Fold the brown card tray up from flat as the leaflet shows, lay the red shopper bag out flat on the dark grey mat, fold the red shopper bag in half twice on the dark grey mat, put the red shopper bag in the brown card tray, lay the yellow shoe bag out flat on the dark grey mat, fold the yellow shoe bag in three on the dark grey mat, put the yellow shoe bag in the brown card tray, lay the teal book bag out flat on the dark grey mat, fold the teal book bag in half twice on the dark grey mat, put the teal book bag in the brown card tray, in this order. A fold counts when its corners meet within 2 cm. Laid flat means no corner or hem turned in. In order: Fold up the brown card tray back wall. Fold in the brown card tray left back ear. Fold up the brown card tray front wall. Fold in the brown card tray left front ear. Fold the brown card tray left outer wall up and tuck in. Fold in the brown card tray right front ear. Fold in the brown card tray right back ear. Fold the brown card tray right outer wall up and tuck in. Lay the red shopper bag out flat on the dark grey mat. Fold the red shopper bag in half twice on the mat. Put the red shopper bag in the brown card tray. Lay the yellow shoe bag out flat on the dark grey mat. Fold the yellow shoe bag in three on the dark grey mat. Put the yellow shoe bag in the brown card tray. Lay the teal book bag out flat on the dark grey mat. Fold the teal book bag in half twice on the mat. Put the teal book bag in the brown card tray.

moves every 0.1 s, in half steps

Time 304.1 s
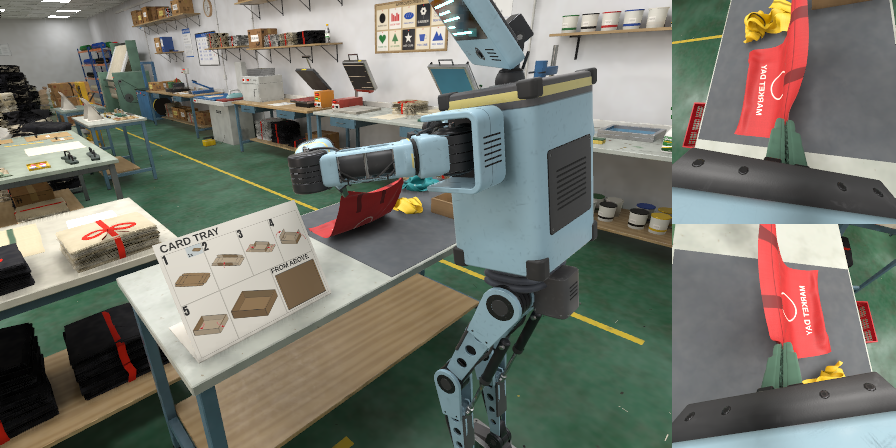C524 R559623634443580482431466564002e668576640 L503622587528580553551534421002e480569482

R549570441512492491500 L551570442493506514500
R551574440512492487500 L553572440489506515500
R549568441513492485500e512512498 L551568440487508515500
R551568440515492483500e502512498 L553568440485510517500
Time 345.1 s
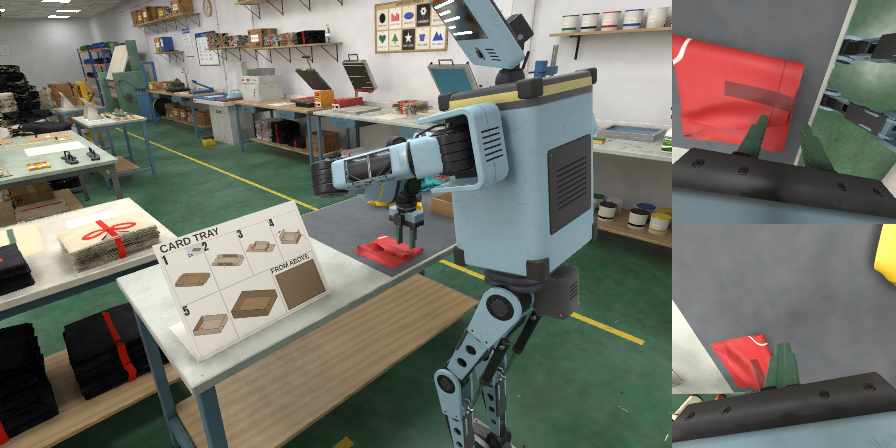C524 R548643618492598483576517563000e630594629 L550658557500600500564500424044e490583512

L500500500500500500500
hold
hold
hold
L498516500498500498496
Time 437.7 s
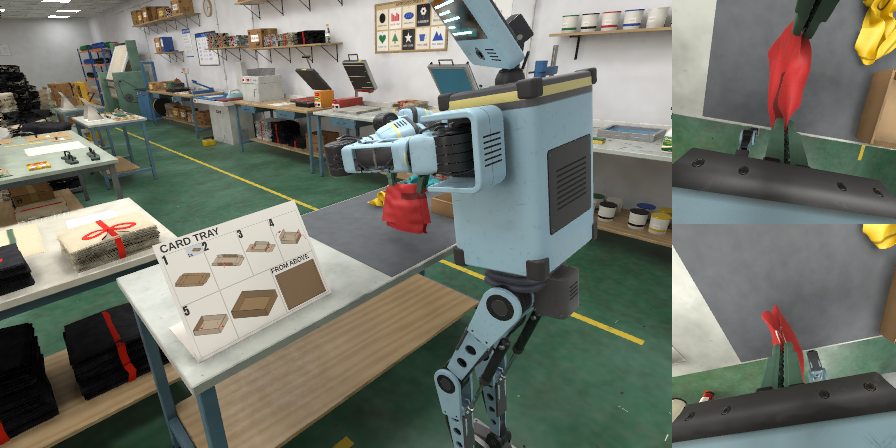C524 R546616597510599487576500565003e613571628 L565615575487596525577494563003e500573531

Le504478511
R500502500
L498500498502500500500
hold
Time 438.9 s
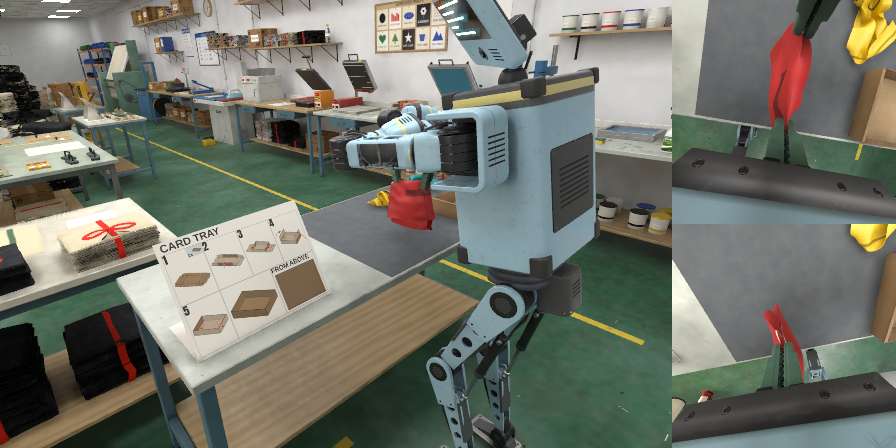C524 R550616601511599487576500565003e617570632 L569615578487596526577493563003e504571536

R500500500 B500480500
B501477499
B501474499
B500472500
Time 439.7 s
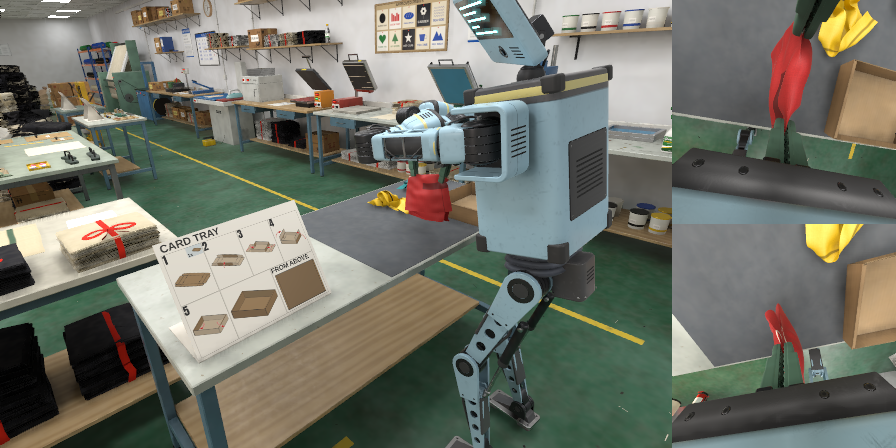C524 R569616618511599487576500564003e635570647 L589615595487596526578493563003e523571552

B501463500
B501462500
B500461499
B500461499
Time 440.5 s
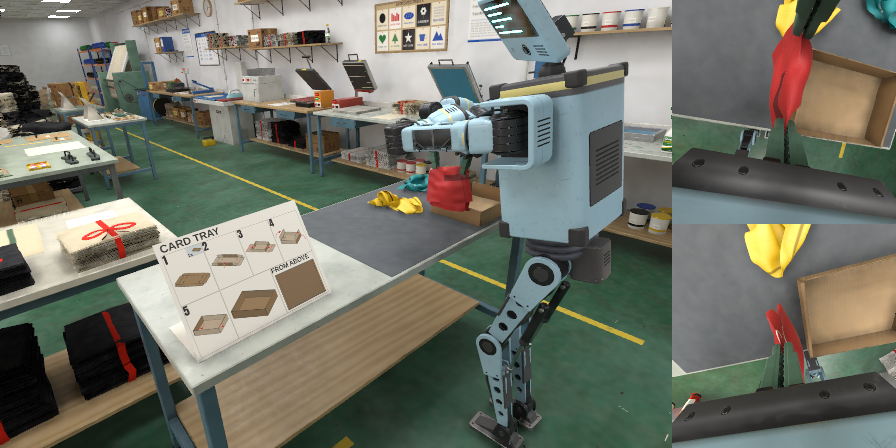C524 R593616638511599487577500564003e661570669 L612615616487596526578493563003e548571574

B500466499
B500468500
B500470500
B501472500
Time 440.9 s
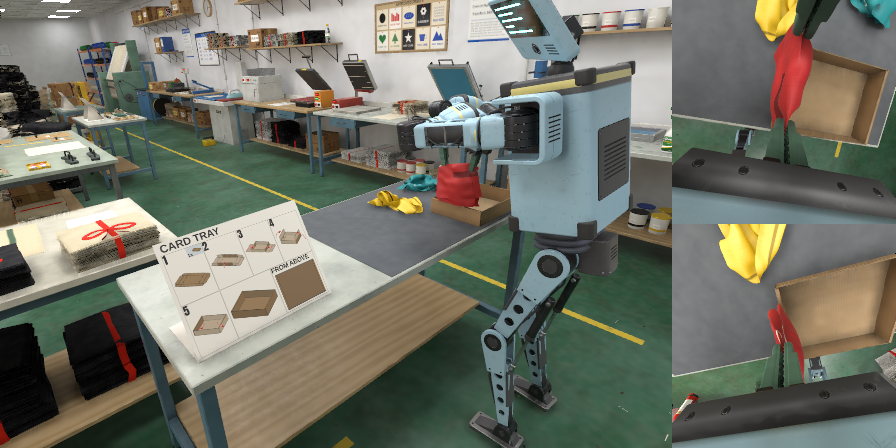C524 R605616649511599487577500564003e672570678 L625615626487596526578493562003e559571583

B501475499
B500478499
B500481500
B500484500
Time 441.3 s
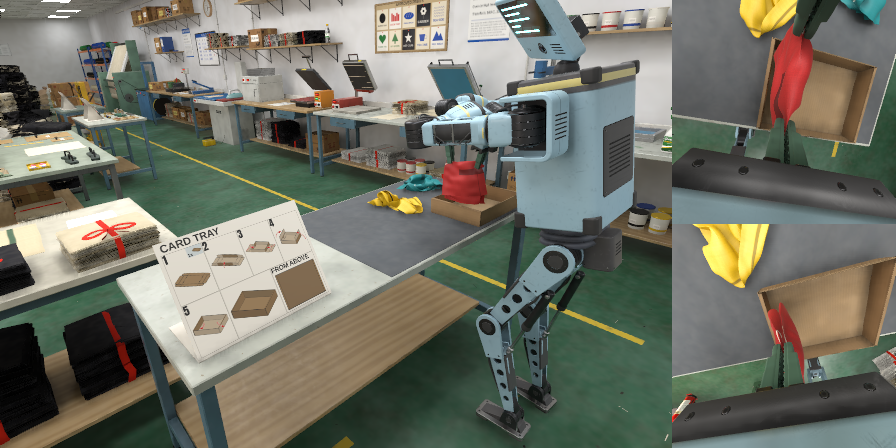C524 R612616655511599487577500564003e680570685 L631615632487596526578493562003e566571590

B500487500
B500491500
B500494500
hold
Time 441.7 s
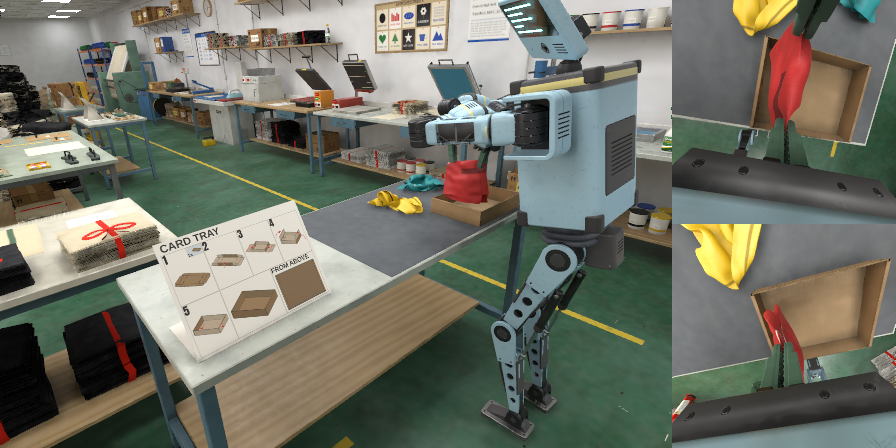C524 R616616657511599487577500564003e683570688 L635615635487596526578493562003e570571593

hold
hold
hold
hold
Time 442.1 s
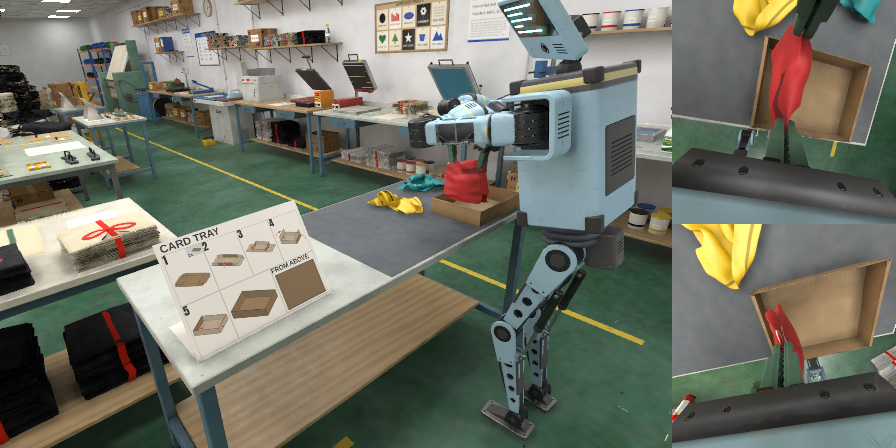C524 R615616657511599487577500564003e683570688 L634615635488596526578493562003e570571593

hold
hold
hold
hold
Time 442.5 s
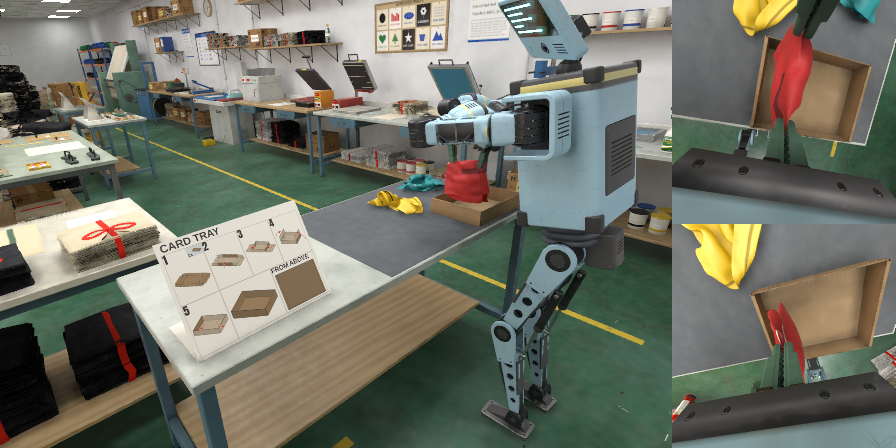C524 R615616657511599487577500564003e683570688 L634615635488596526578493562003e570571593

hold
hold
hold
hold
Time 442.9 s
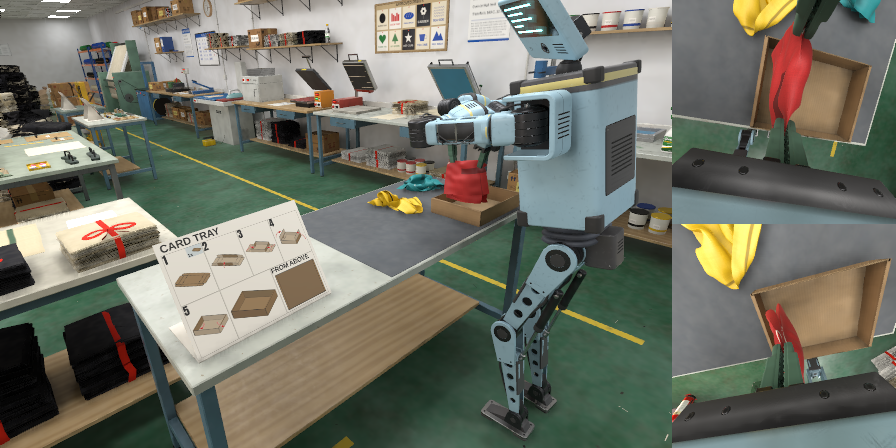C524 R615616657511599487577500564003e683570688 L634615635488596526578493562003e570571593

hold
hold
hold
hold
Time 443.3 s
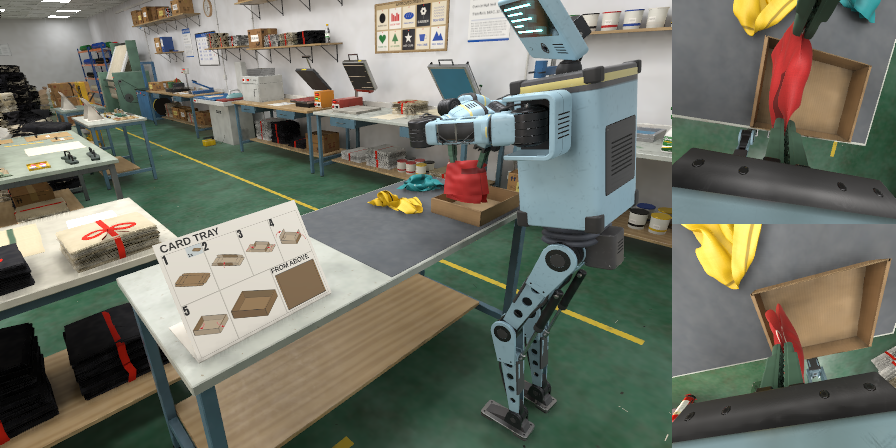C524 R615616657511599487577500564003e683570688 L634615635488596526578493562003e570571593

hold
R500536498 L500538498
R502574498 L501574496
R506586501 L506586499
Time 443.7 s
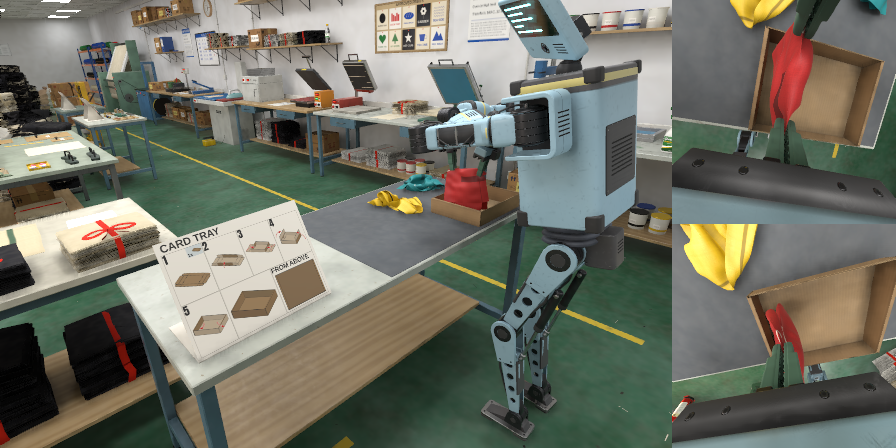C524 R616627657511598487577500564003e684574687 L635625634487596526578494562003e570576592

R512574510500500500500 L514576507
R530562524 L532562524
R547554537 L549552537e546526535
R554548546 L554548546e553522540
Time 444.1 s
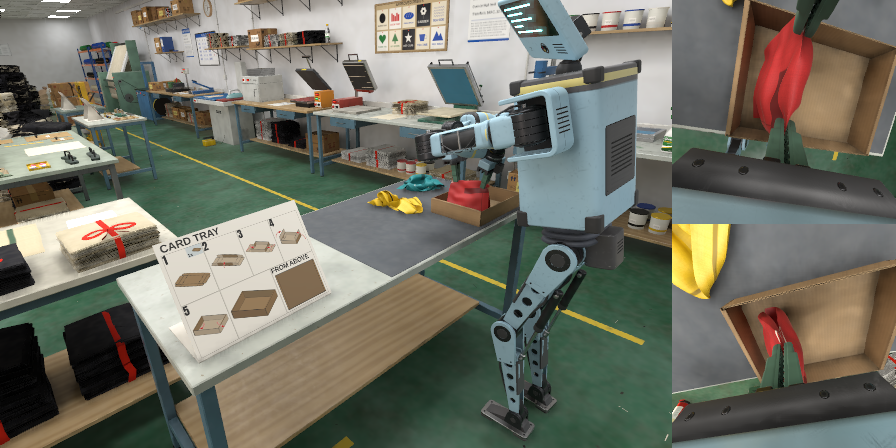C524 R623640663511598487577500564003e690581690 L642639640487596526578494562003e577584596

R553550546 L554548546e556526535
R550556543 L552554542e556530531
R547556541 L547556539e554530525
R547558537 L547560537e554532522
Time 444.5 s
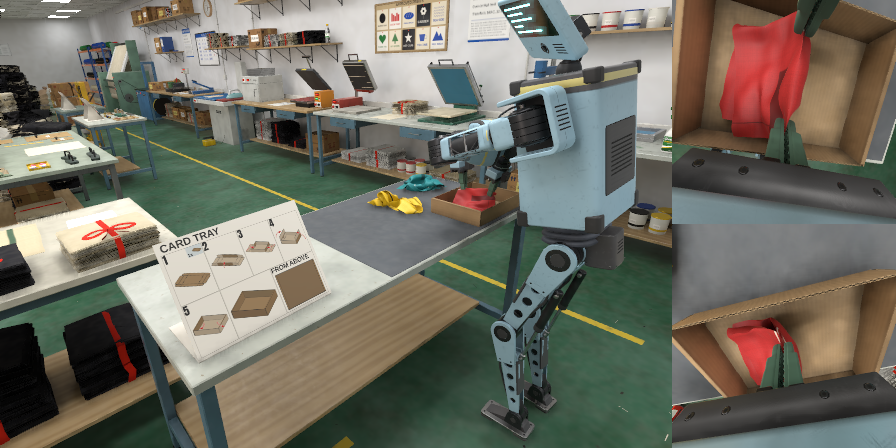C524 R634652672511598486577500564003e702585693 L653651650487596525578494563003e589590603

R542554534 L542554536e550528516
R539558533 L539554531e550528512
R533554530 L534552528e547524509
R520546518 L523548520e533520503
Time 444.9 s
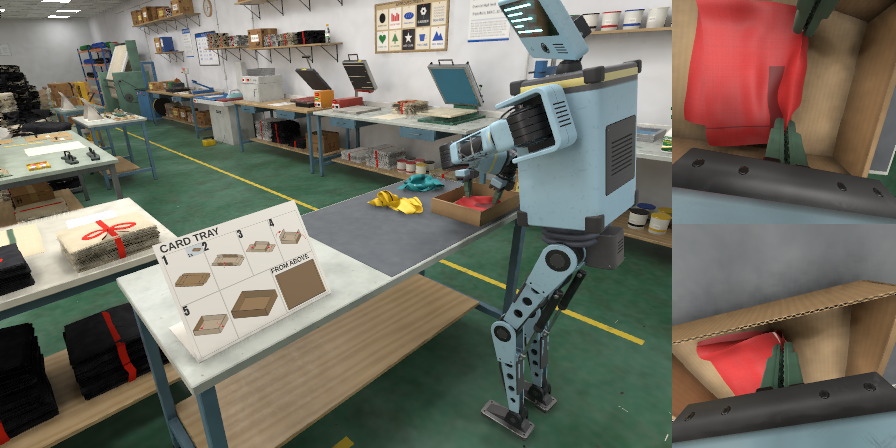C524 R641663678511598486577500564003e710590694 L661662656487596525578494563003e601596606

R513540512502500500514 L512538510500500498514e520518500
R505524503 L505522503
R500508500 L500506502502500500500
L500500500
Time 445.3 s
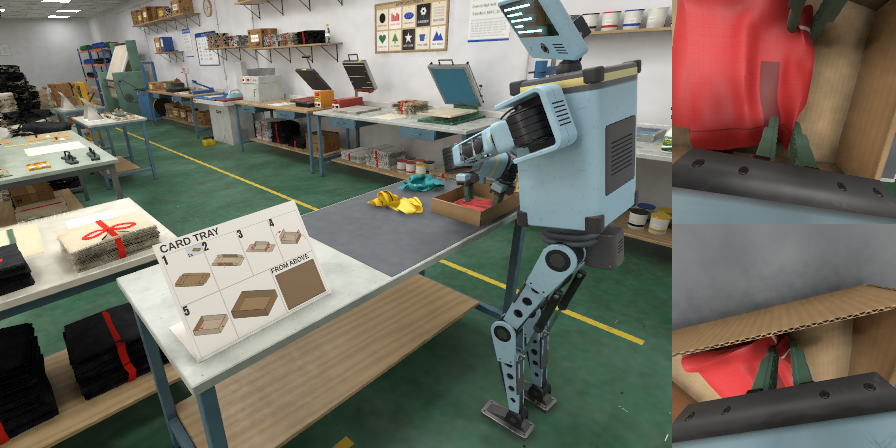C524 R643668680511599487577500564017e711592693 L662667657488596526578493563017e604599606

R500500500500500500514 L500500498500500500514
R500500500
R500498500
hold
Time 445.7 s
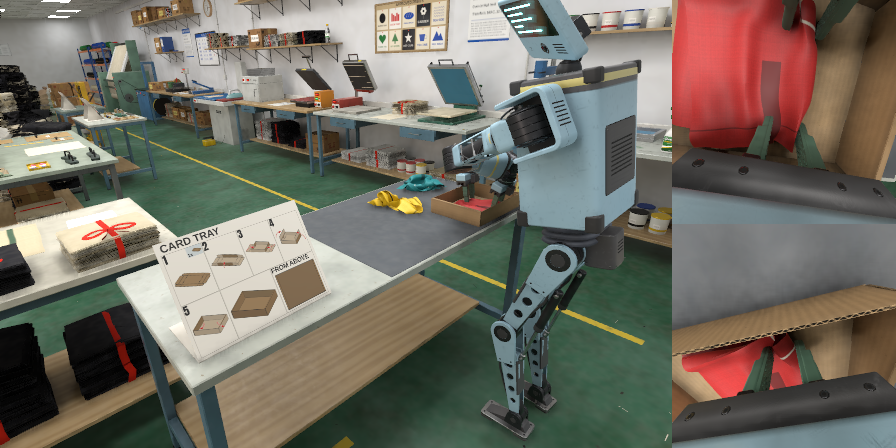C524 R643668680511599487577500564031e711592693 L662667657488596526578493563031e604599606

hold
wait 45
R500496500500500500505 L500494500500500500505
R500470500 L500470502
R500442500 L500442502
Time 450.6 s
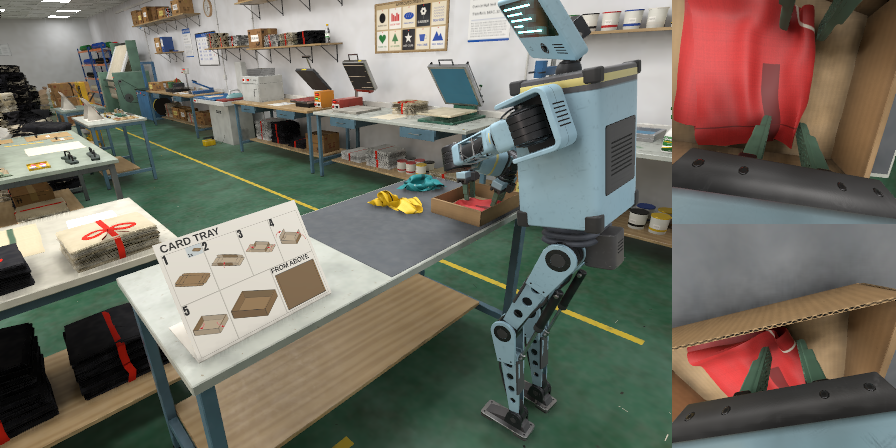C524 R643663680511599487577500564036e712591694 L662662657488596526578493563036e603598606

R500426500 L498428500e486464511
R500426500 L500426498e486462513
R500422500 L500422500e490462512
R502430500 L500430500e492468510
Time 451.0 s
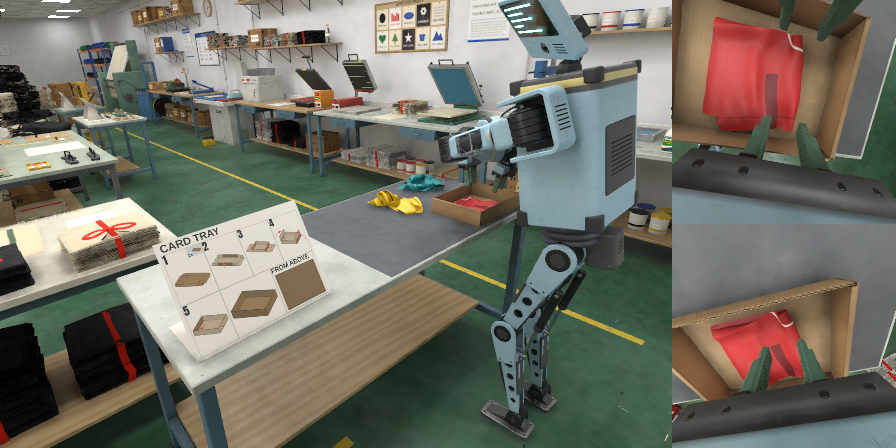C524 R643647680511599487577500564036e713583697 L662645657488596526578493563036e600590609

R500454500 L498456502
L500488500
hold
hold
hold
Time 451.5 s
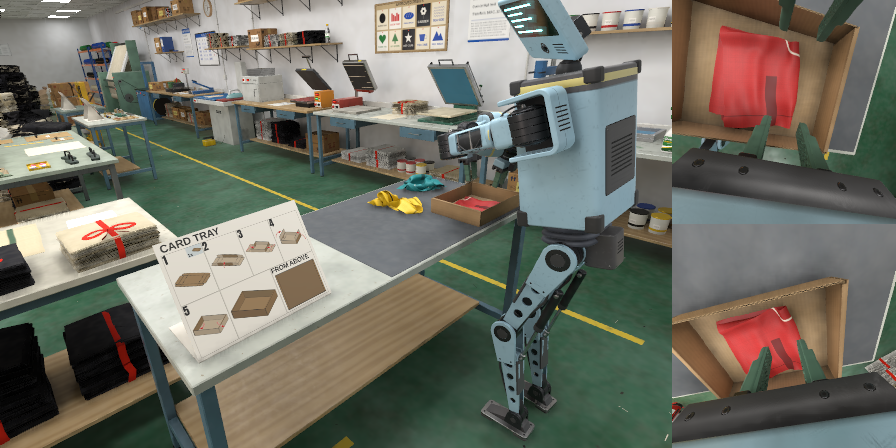C524 R643643680511599487577500564036e713581698 L662642657488596526578493563036e600587609

hold
R500504502 L474500473500500498500
R500506502 L446500446501500496500
R500506500 L435498434501500496500e418502452
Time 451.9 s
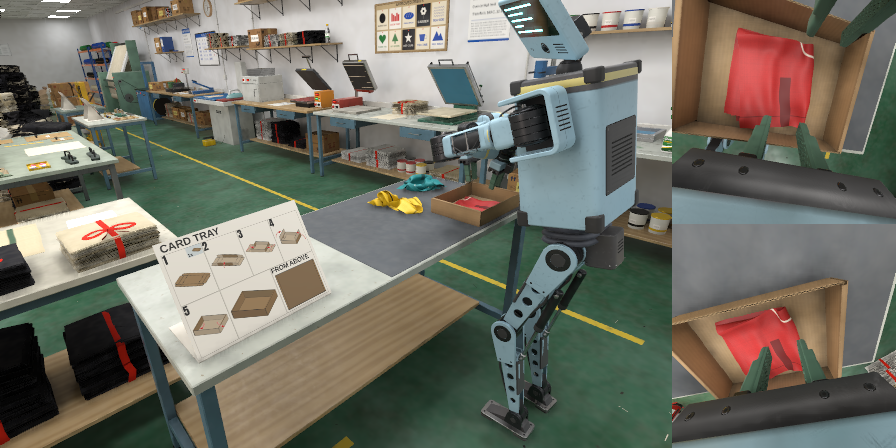C524 R643644680511598487577500564036e714581697 L657642651489596526578492563036e592588605

R500506500 L438498435501502496500e424498448
R502508502 L438498437501502496500e425498442
R503508504 L439500435501500494500e427498435
R502508502 L438500435
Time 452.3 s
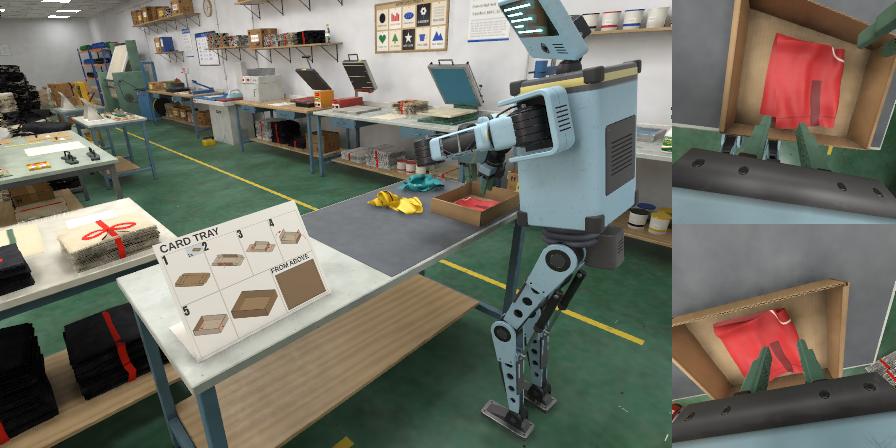C524 R644645680511599487577500564036e714582697 L641641635494596528578487562036e575588593

R501506494 L435498442499500496500
R501508463501500506500 L422496461
R498510429502500512504 L407494483496500501504
R498512411503500514500 L395492495495500503500e448460427
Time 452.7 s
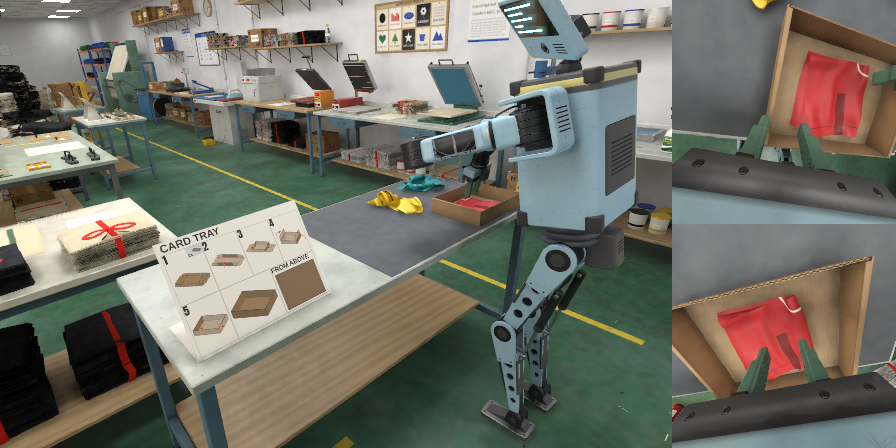C524 R644647673507599488577502564040e715584697 L626641628495596527578487562040e562585576

R496512403501500514500 L392492500495500503500e454458428
R496512403501500514500 L392492500494498501500e463464430
R498514400503502516504 L392492500494498501504e470470433
R496512403503502516500 L392492502496498503500e475472440
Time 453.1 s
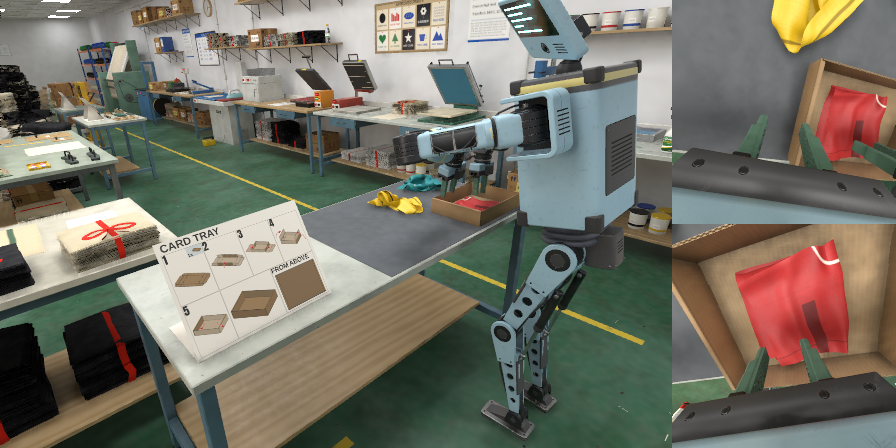C524 R643650648494599490576511564044e713589694 L599638628493597522577491563044e553577560

R497510407501500514500 L398492501496498503500
R498506443502500508500 L436496499
hold
L500500502
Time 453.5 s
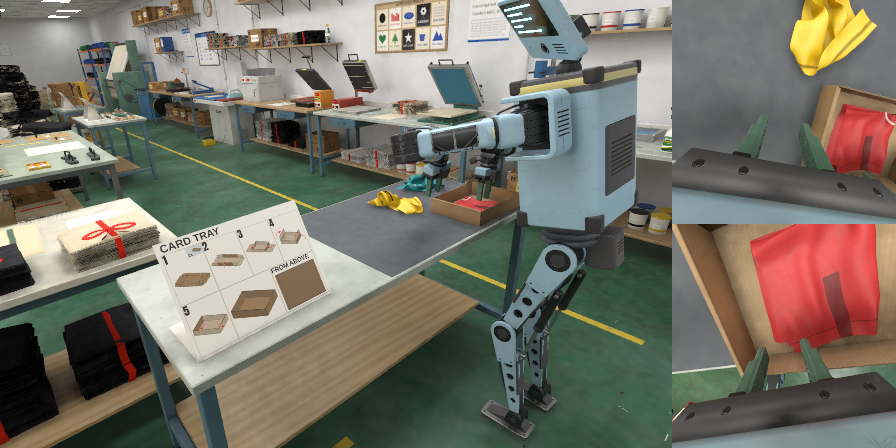C524 R642651638489599492576513564044e708594692 L588638628492598521577492563044e550573553

hold
R500500500
hold
R500504498500486500500
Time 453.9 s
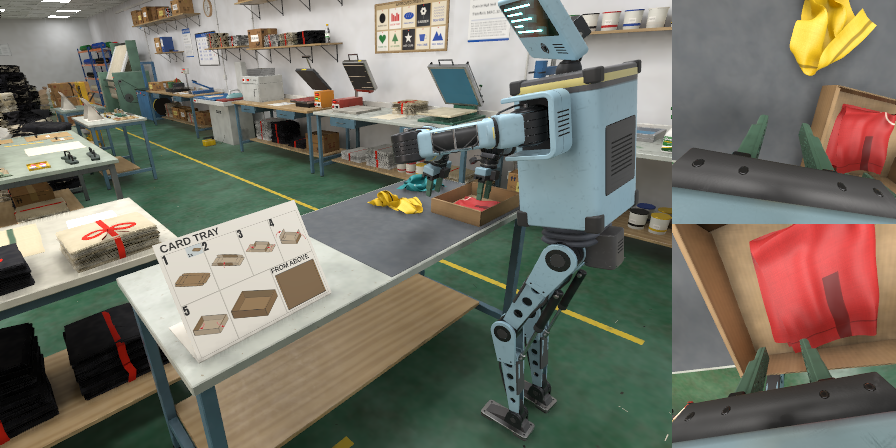C524 R642651638490599491576514564044e708594692 L588638628492598521577493563044e550574553

R499510496504462499500
R496514493506446499500
R496516491508442500500e473486497
R496516493508442500497e473484497
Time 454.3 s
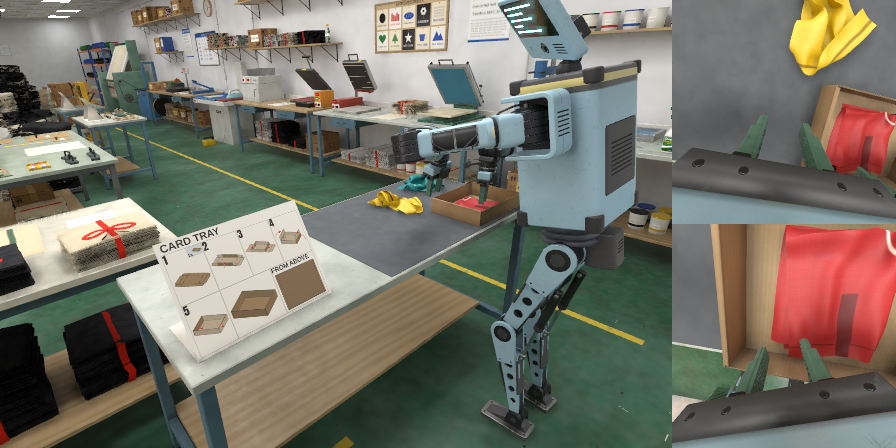C524 R642655637493600493544509589044e704592691 L588638628492598521577493563044e550574553

R496514493506442499500
R498516492506442499500
R496516493508442500500
R496514493508442500500
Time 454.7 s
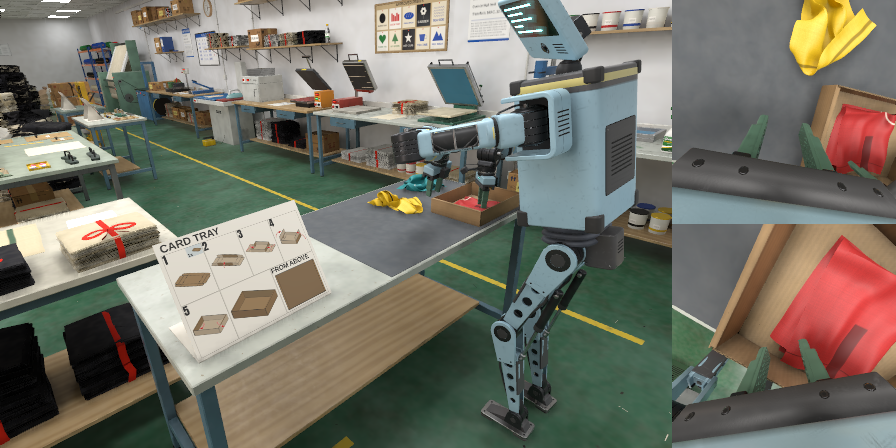C524 R641658635496600496501504600041e699590690 L588638628492598521577493563044e550574553

R496514493508442498500
R496514493506442499500
R496516493506442499500
R494516493508442498500e472484492
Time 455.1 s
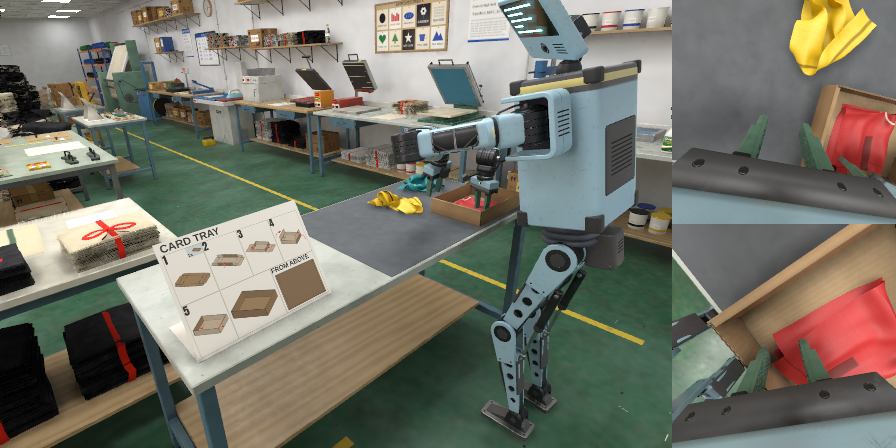C524 R640661633498600500457499590041e694588689 L588638628492598521577493563044e550574553

R494514493508442500500e472482492
R497510495506456501500
R500506498502478500500
hold
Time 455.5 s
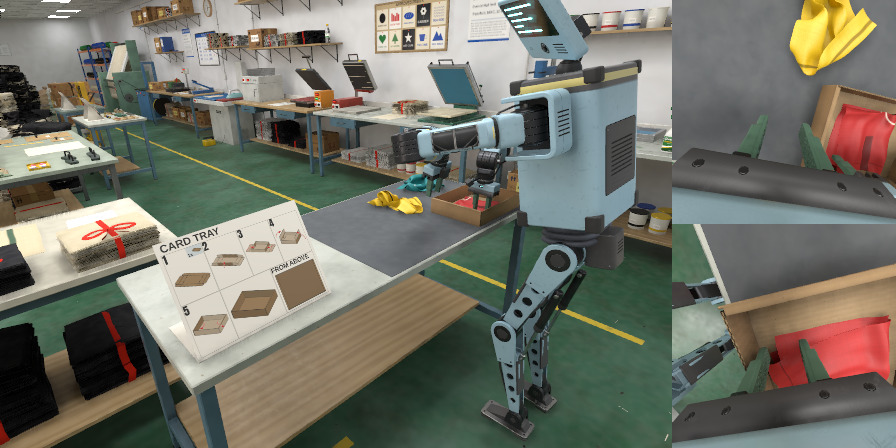C524 R639663633498600503435496576041e689585687 L588638628492598521577493563044e550574553

hold
hold
R494522491500502500492
R489542484
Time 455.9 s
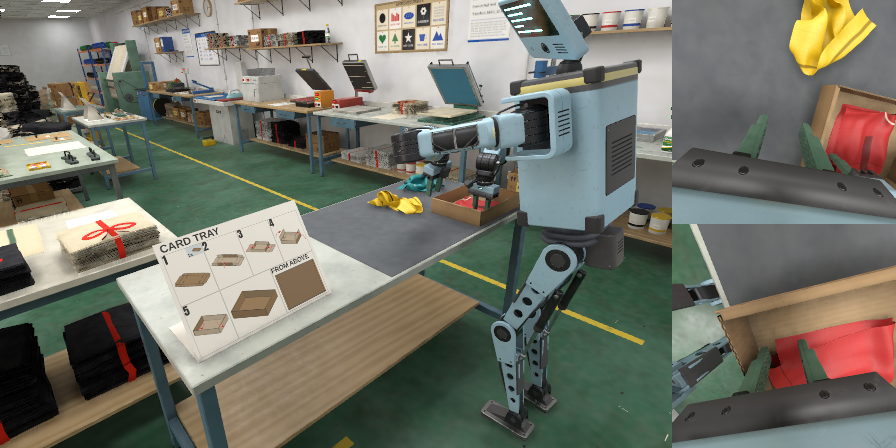C524 R639666632498600503436496576033e689586687 L588638628492598521577493563044e550573553

R492538489
R497522496
R500510500
R502508500
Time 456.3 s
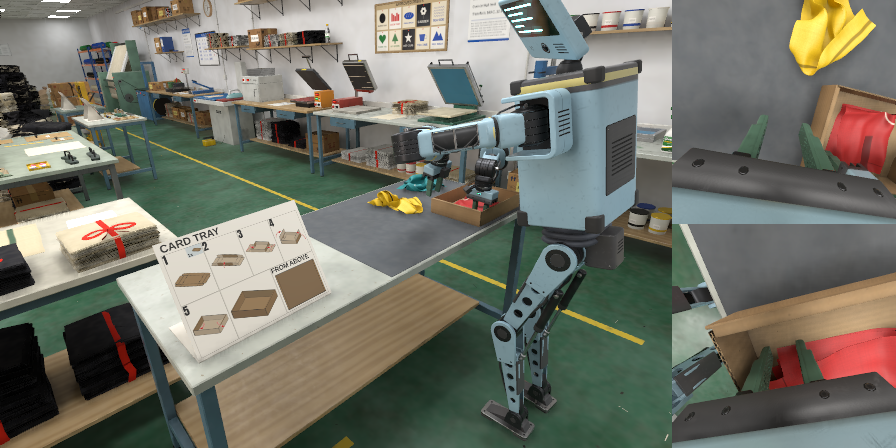C524 R638670631497600503436496577033e687590684 L588637628492598521577493563044e550573553

hold
hold
R500506502498500498496
R496506503500500500491
R495506505
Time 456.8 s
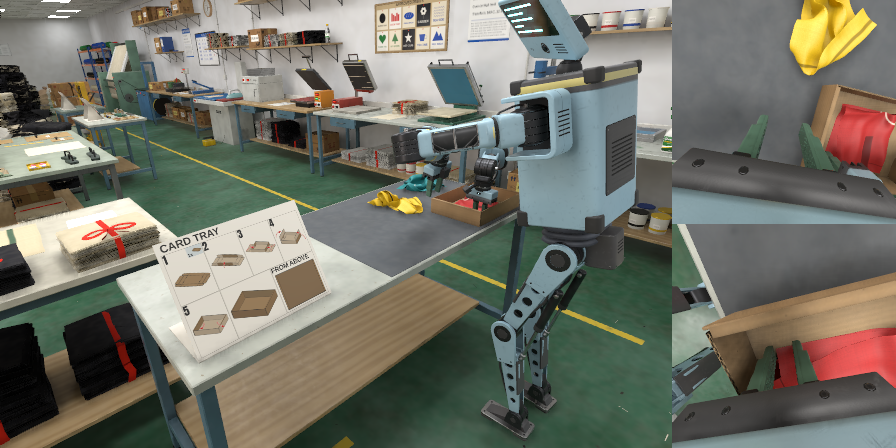C524 R637670631497600503436496577024e687590684 L588638628492598521577493563044e550574553

R497506505500498500492
R495506507500500502500
R497506507500500502493
R497506507502500502500
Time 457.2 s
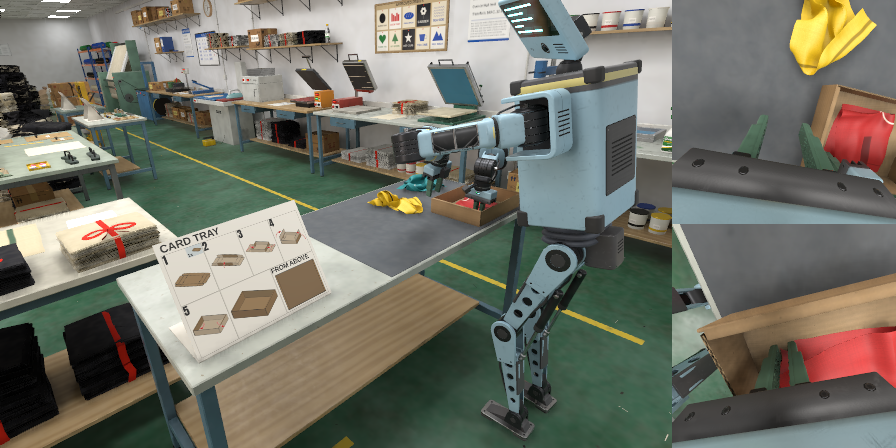C524 R637670632496600504436494576012e687589685 L588638628492598521577493563044e550574553

R495506507503500504494
R495506507503500504494
R499506504502500502495
R497506505
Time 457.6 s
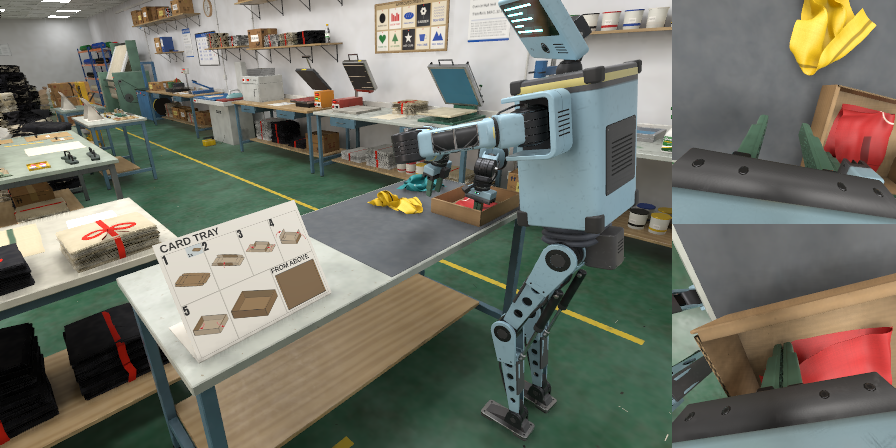C524 R636670633494600506436492576002e687589685 L588638628492598521577493563044e550574553

R497506505
hold
R499502504
R499486504495500497500
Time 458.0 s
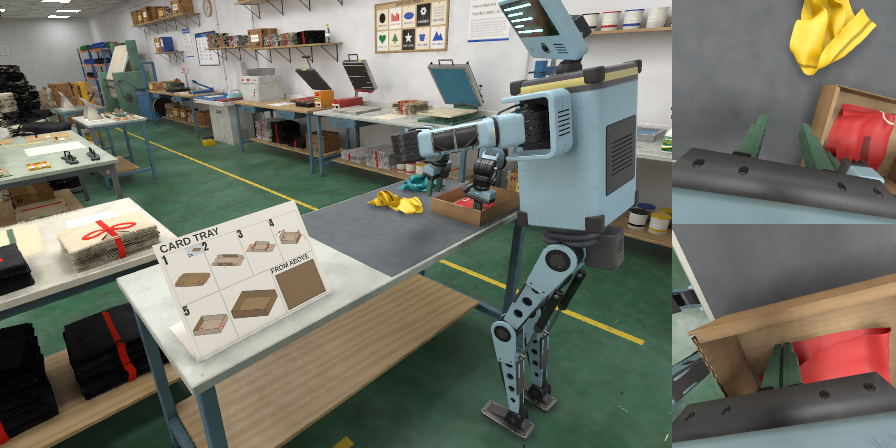C524 R635670634495600507436491576002e687589685 L588638628492598521577493563044e550574553

R500468502492500493500
R500472500495500495500
hold
hold
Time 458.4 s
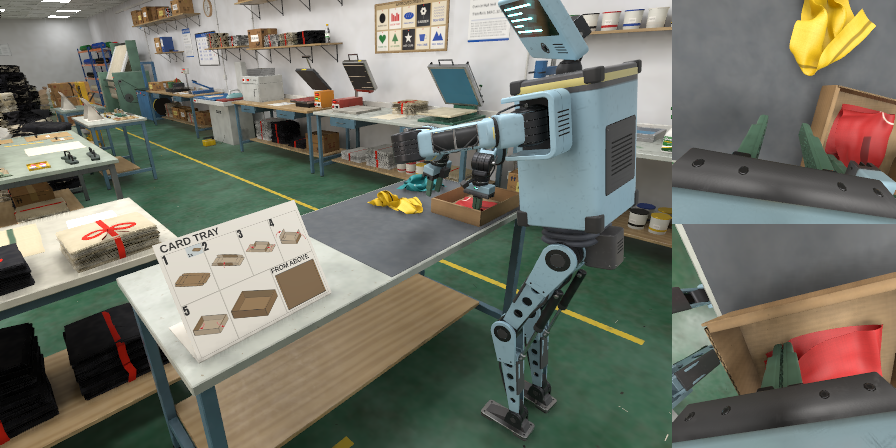C524 R635665634498600503436496576002e687586686 L588637628492598521577493563044e550573553

hold
hold
R507490505
R515482511
